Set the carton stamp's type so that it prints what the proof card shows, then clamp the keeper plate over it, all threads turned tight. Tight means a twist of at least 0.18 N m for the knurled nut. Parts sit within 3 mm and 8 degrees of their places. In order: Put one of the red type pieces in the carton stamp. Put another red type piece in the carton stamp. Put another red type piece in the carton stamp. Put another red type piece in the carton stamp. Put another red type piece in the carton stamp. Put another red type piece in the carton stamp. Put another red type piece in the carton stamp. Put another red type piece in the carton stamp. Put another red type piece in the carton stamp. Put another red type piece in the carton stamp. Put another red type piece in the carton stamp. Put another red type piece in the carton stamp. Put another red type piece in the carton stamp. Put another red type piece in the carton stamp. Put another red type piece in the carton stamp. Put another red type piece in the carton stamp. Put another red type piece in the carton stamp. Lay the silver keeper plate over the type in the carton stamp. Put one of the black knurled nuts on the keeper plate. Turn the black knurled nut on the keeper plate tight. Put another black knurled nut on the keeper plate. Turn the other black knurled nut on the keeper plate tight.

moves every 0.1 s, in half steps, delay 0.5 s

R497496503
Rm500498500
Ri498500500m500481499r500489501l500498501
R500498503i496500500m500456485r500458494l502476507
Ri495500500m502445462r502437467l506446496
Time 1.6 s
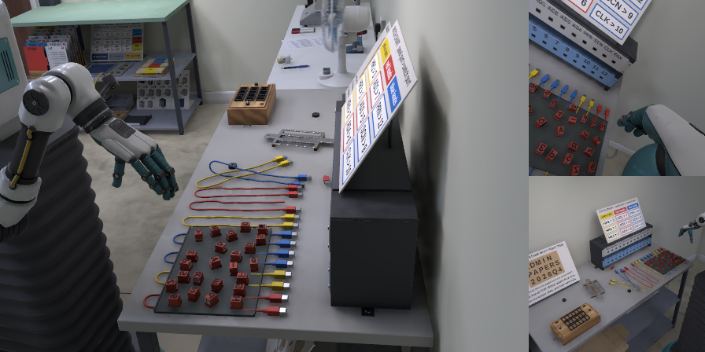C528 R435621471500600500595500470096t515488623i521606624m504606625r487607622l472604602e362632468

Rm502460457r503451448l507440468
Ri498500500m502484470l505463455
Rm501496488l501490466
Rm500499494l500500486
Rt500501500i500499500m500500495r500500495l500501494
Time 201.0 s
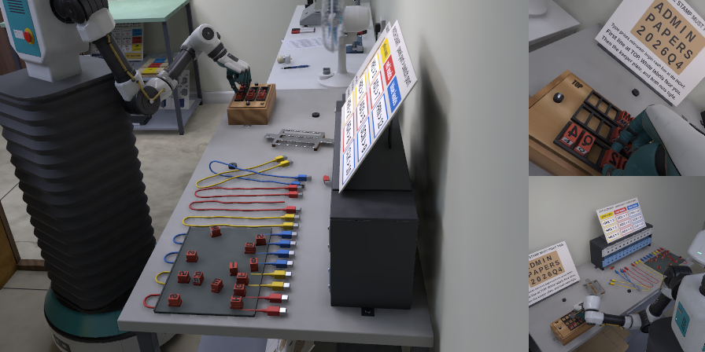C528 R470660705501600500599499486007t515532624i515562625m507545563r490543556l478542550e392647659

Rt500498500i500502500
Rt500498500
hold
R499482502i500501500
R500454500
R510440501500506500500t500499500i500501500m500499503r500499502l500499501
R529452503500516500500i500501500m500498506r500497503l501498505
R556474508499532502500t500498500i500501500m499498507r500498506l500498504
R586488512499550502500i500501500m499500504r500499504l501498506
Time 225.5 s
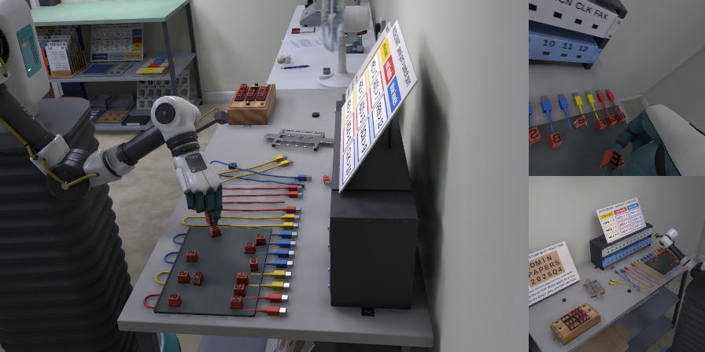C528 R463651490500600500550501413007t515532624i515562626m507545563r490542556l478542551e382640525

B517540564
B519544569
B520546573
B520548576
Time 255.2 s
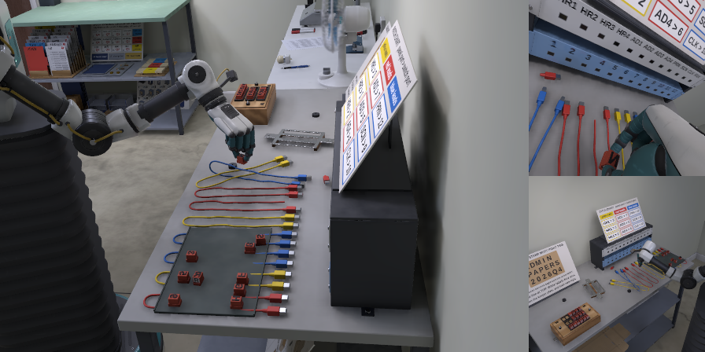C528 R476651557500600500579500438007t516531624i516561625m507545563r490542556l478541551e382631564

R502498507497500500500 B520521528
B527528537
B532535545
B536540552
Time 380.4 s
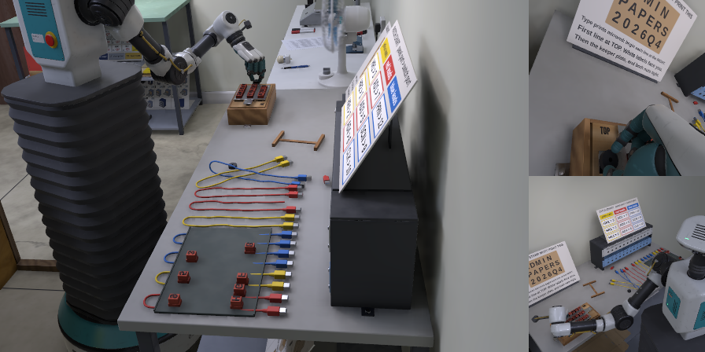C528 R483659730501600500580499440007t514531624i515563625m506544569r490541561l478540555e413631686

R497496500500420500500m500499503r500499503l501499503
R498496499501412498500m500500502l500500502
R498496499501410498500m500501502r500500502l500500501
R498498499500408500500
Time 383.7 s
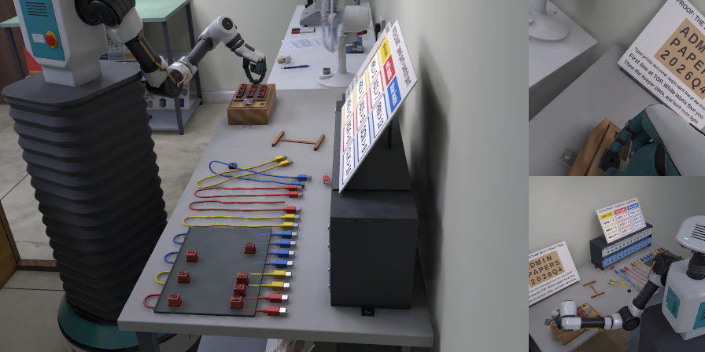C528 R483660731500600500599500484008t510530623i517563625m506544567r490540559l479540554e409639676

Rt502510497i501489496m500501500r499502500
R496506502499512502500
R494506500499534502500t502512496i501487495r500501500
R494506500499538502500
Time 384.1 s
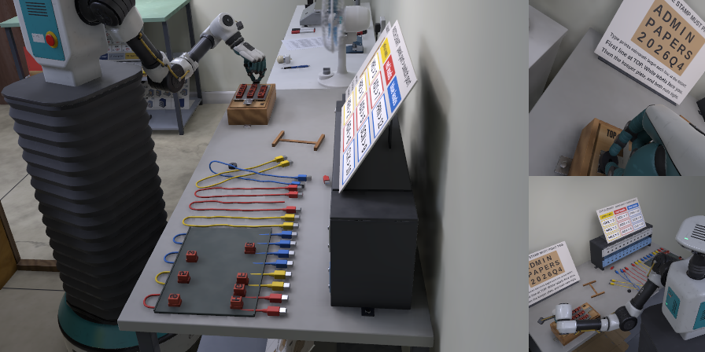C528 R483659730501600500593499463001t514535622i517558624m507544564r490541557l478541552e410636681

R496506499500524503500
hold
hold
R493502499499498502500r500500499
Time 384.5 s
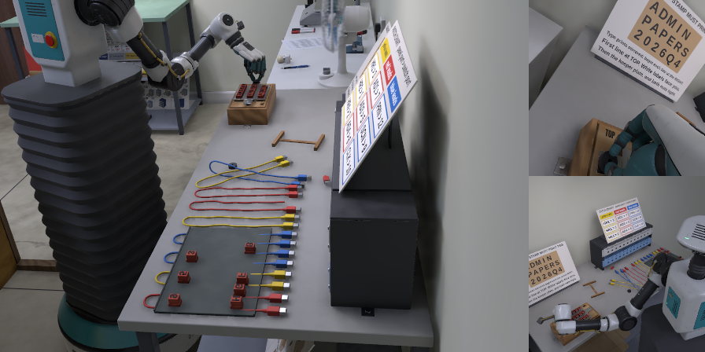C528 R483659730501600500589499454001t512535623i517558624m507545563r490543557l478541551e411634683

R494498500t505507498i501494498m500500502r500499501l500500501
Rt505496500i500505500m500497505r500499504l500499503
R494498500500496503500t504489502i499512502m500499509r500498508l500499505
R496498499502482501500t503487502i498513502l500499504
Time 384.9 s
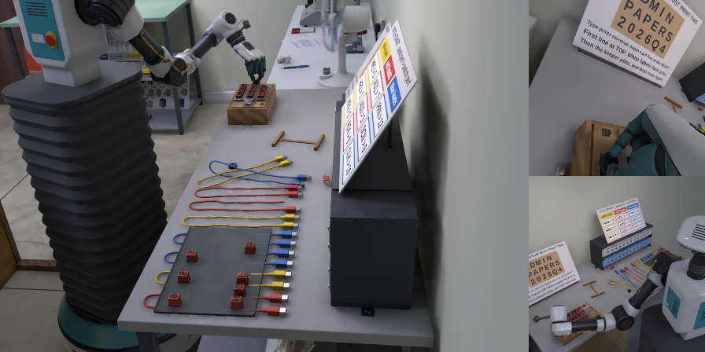C528 R483659731501600500583499444001t511535623i516557624m507545563r490543557l478541551e413632685

R498500499500464500500t501489502i498513502m500501505r500499505
R498498499500440500500t500496500i499505500l500500502
R498496499500422500500t500499500i500500499m500500502
R497494497501414498500t500501500l501500502
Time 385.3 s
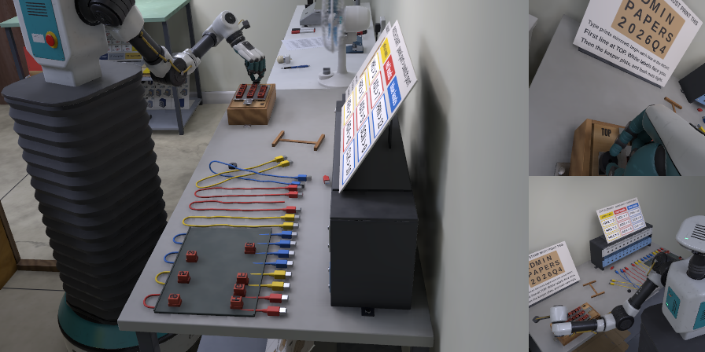C528 R483659731501600500584499445002t513534622i516559624m507543567r490541559l478541553e412632685

R497496497501414498500
R497496500500414500500
R499496502500416500500l500499501
R497500500501430498500
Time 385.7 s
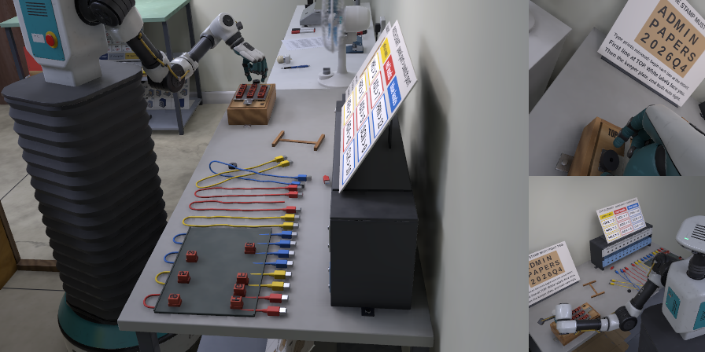C528 R483659731500600500598500480020t515522624i515572625m507544574r490540566l478540557e410638678

R497504497501448498500
R498502499502470501500
R497498500
hold
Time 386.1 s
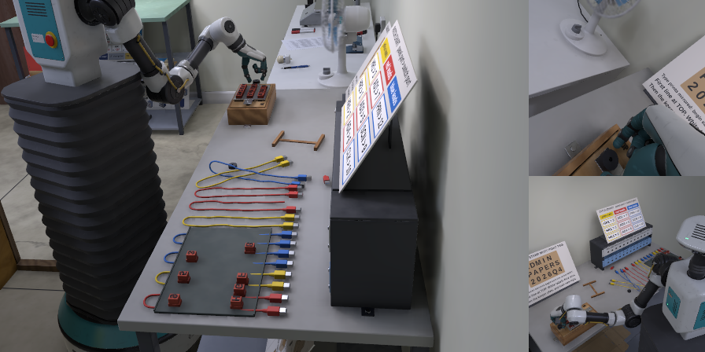C528 R483659731500600499592500539019t515523625i515571625m507544574r490540566l479540559e413642666

R497498500
hold
hold
hold
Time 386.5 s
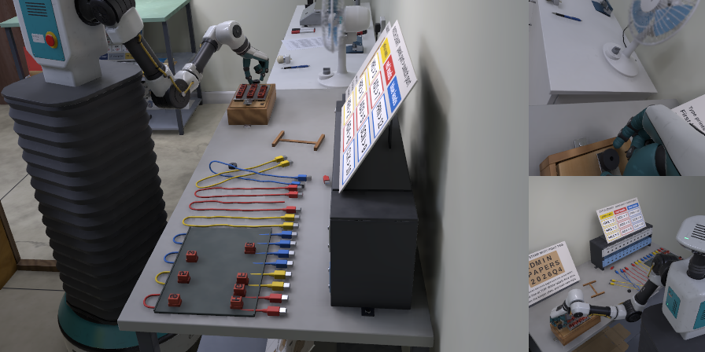C528 R483660730500600500579500561019t515523625i515571625m507544574r490540566l478539559e416643660

R498496499
hold
R498496499
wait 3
R496498499t500505500i500497501
hold
Rt500505500i500495500
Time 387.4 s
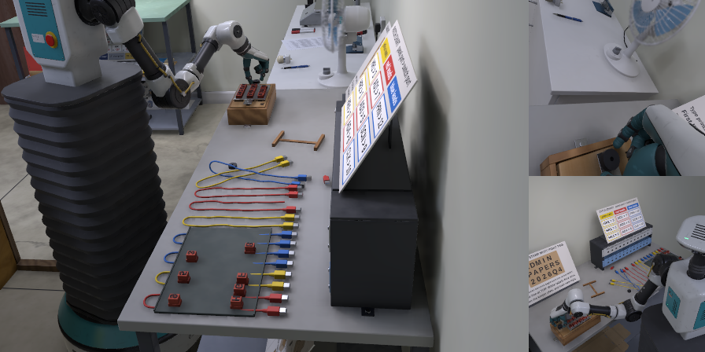C528 R483660730500600500580500561019t515523625i515571625m507544574r490540566l478539559e417643660

R497498500498502499500t500505500i500493500
Rt500505500i501493500
R497498500500506500500t500505500i500499500
R497498500500524500500t501507498i501492497m500500499
R497498500500544500500t501513496i502485495m500500497r500500497l501501498
R496498502500554500500t502519493i503479493
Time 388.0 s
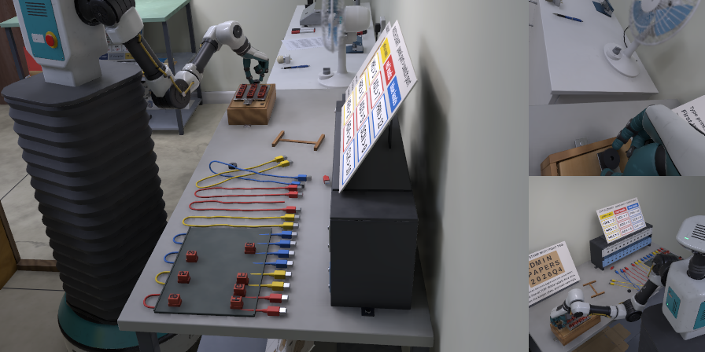C528 R483660730500600500580500561013t515527625i515568626m507544574r490540566l478539559e416643660

R496498502501558498500t504519494m500500497r500500497l501501497
R497496500501558498500t506519494m500500497r500500497
R497496500498558499500t509519494m500500497r500500497l500500498
R497496500498558499500i503482494m500500497r500500497l500500498
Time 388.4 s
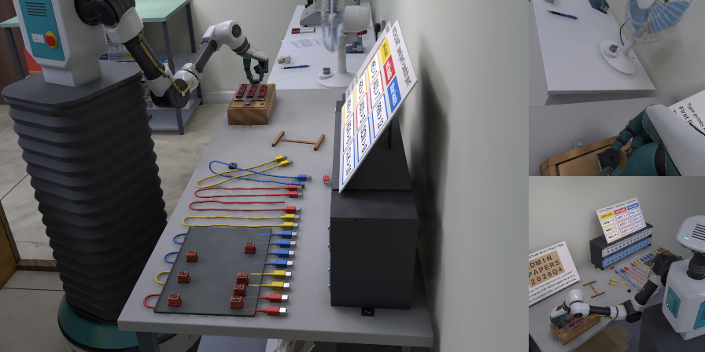C528 R483660730500600500586500551010t514529625i515565626m507544574r490540566l478539559e414643663

R496496502500558500500
R497496500500558500500t511519494m500500497r500501497l500501498
R496496499500556500500
R496496499498538499500t512519494m500500497r500501498l500501498
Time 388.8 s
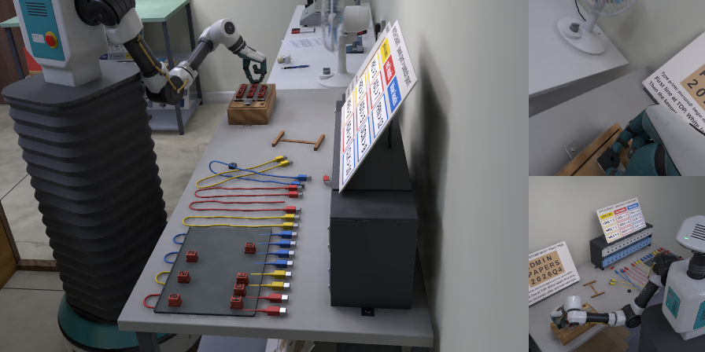C528 R483660730500600501598500519008t510530624i515563625m507544570r490540562l479540556e410642669

hold
Rt514519494m500501498r500501499l500501498
hold
Rt515519494m500501499r500501499
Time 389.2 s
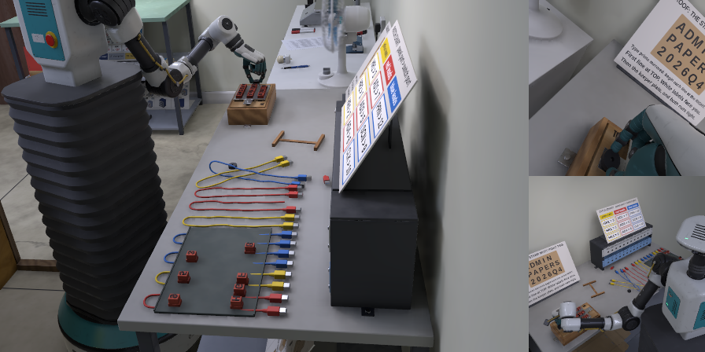C528 R483660731500600500597500474008t509531624i516563625m507544566r490540559l478541553e410637679

R496496499500514500500
R496496499502536501500
R496496499500542500500
R497496500500526500500
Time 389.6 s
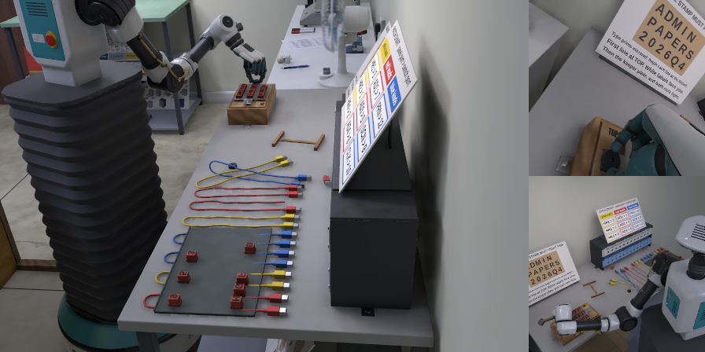C528 R483660731501600500593499464008t509531624i517563625m507545563r490542557l478542551e410636681

Rt513519494i502484495r499501499
hold
hold
Rt506509498i501492498
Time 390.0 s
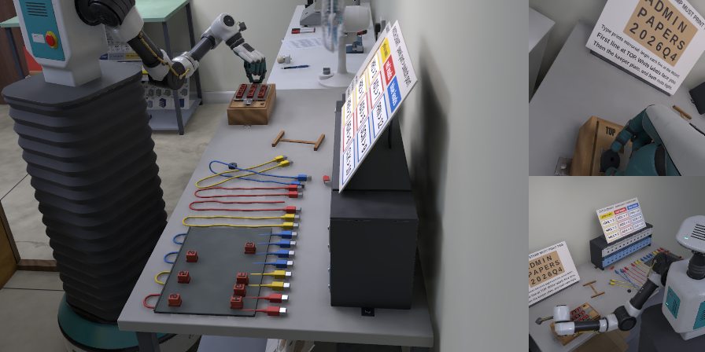C528 R483660730500600500587500451008t512531624i516563625m507545563r490542556l478542551e411634682

Rt499500500i501500500r501500500
Rt500498500i500502500
Rt501496500i500504500
Rt503491500i500508500m500500502r500499502l500499502
Rt504491500i500509500m500498506r499499504
Rt503494500i499505500m499498507r500497505l501498505
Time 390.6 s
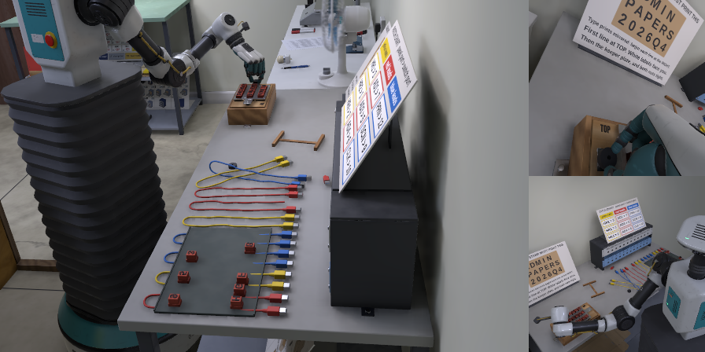C528 R482660730500600500583499445008t512531624i515562625m507545563r490543556l478542551e412633684

Rt501499500m499499507r500499506l501497504
R497480497m500500505l501498505
R497448497500498500500t500501500m500500502r500501503l500499504
R498438490500484500500m500500502r500500502
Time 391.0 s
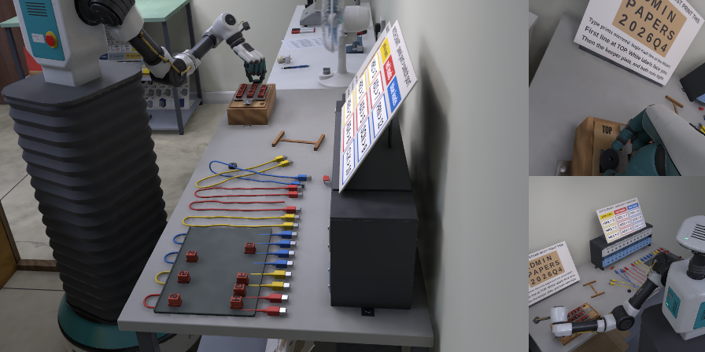C528 R483660731500600500583500445015t512526624i516567626m507545563r491542556l478542551e412632685

R500458479500464500500r500500502
R500484463500442500500
R503494450500422500500
R502496442500410500500
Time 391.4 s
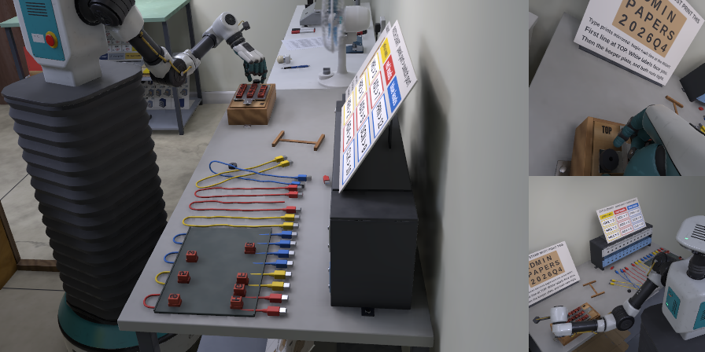C528 R483658730500600500583500445022t515521624i515573626m506543572r490541563l479539557e413632685

R503496440500406500500
R504496443501408498500
R503496447501414498500
R500496456500424500500
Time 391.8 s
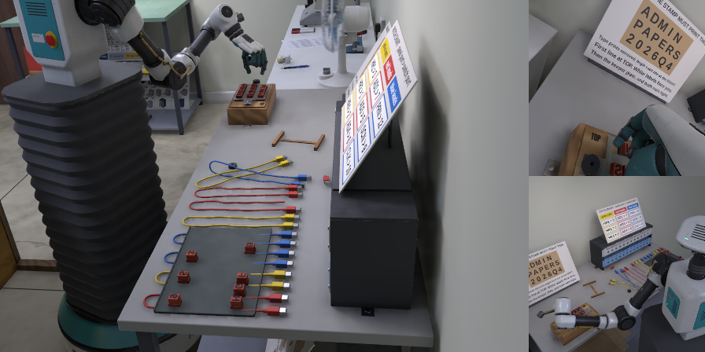C528 R483651725500600500596500472022t515521624i515573626m506543574r490541565l478539559e412639675

R499496467500442500500
R497496479500464500500
R496498492502484501500
hold
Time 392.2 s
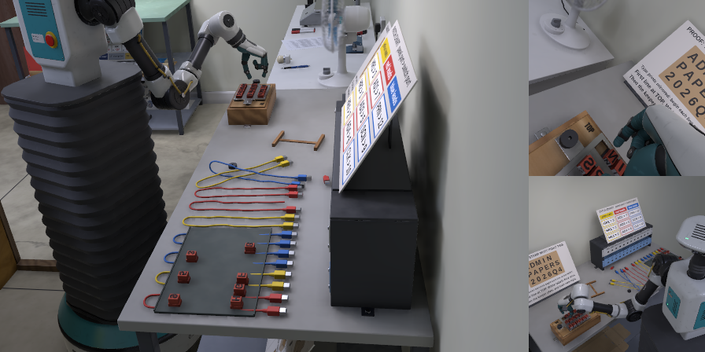C528 R485651714500600500594500535022t515521624i515573626m506543574r490541566l478539559e421644647

R499498502
hold
hold
B497499494
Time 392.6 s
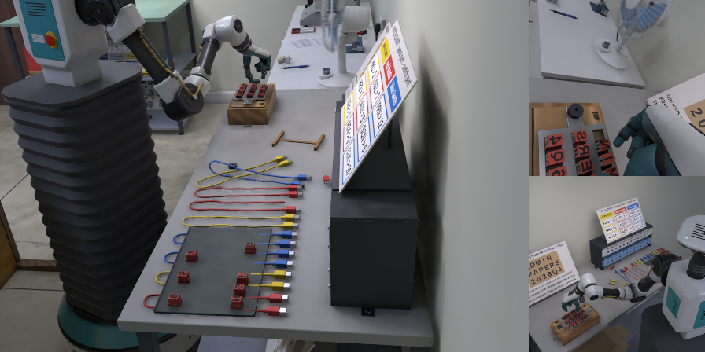C528 R485651707501600500576499565022t515521624i515573626m506543574r490541566l478539559e431640630

B490499482
R497496497500500500500 B481498468
B474497455
B468497444
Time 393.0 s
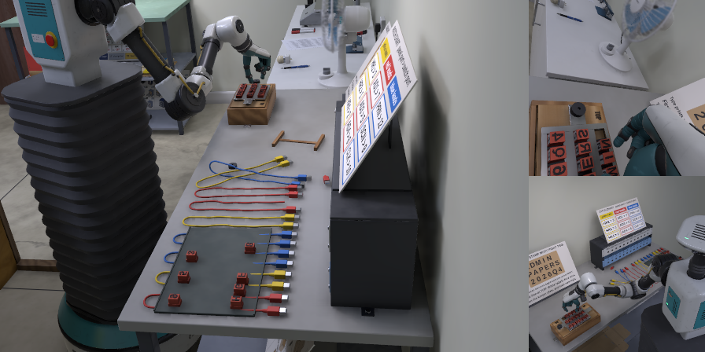C528 R484651707500600501574499567022t515521624i515573626m506543574r490541566l478539559e432638627

B462497436
B459496430
B459496428
B459497428
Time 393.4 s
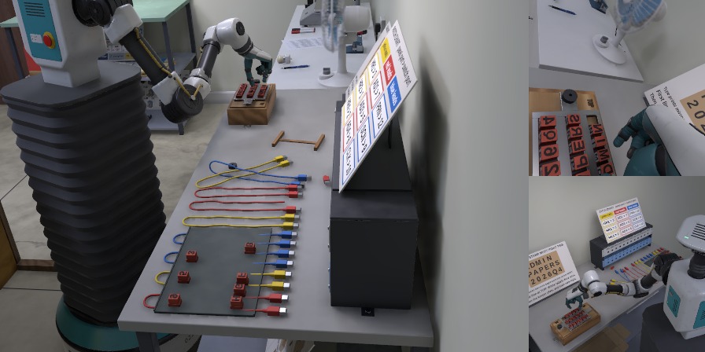C528 R486651693500600500579500561022t515521624i515573626m506543574r490541566l478539559e426638613

B461497434
B465497441
B471497450
B479498463
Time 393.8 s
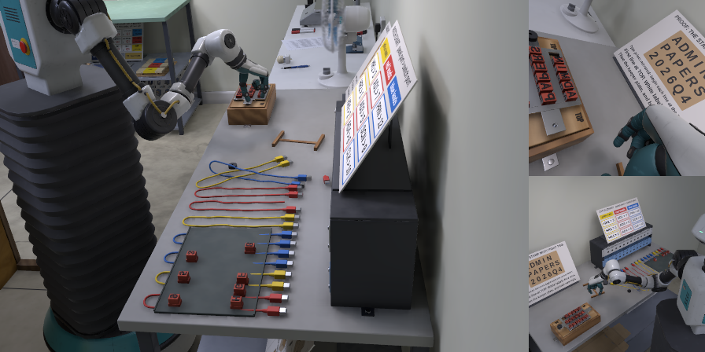C528 R482651650500600501590500545022t515521624i515573626m506543574r490541566l478539559e407638583

B487499477
hold
hold
hold
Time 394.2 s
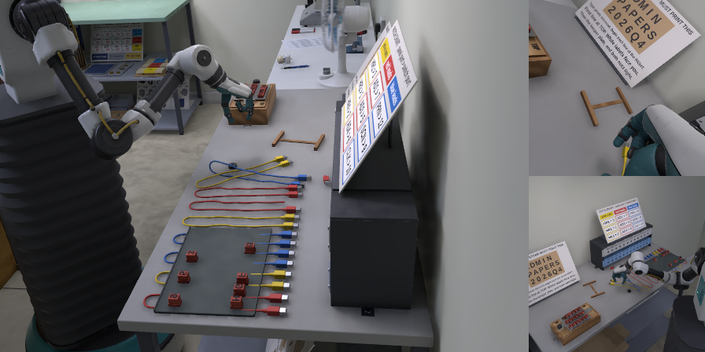C528 R469651610500600501596499526022t515521624i515573626m506543574r490541566l478539559e385638561

hold
hold
hold
hold
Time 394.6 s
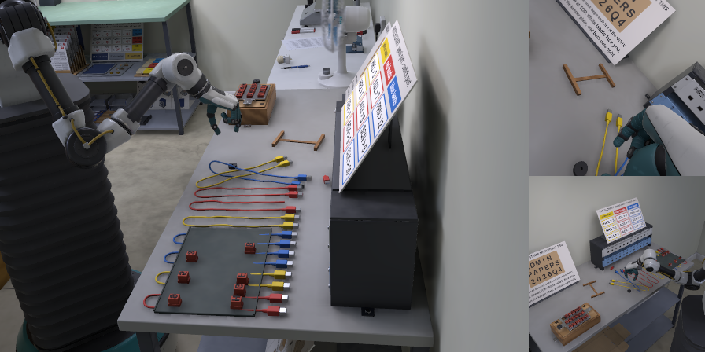C528 R465651599500600501598499521022t515521624i515573626m506543574r490541566l478539559e380639557

hold
hold
R500524503
R499554502
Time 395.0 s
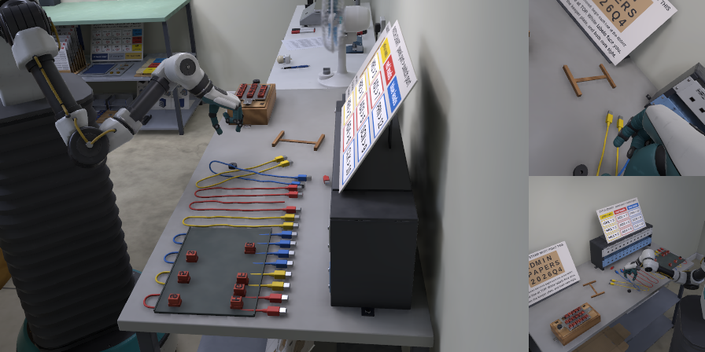C528 R465651600500600500598500521022t515521624i515573626m506543574r490541566l478539559e380638556

R499586502
R502602501
R500590503
R499568502
